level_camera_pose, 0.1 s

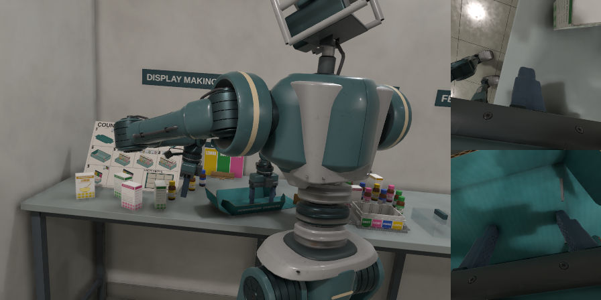R 182 468 1200, 0 100 0, 91 0 41, 82. L -121 403 1063, -15 99 -7, 1 7 100, 0. Base. Camera 482, 2 21 98, 100 -7 0
R545617550500600500591500541082 L470601516485599493501507600000 B500500500

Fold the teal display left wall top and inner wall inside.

R541619548499600500591501541081 L470601516485599493501508600000
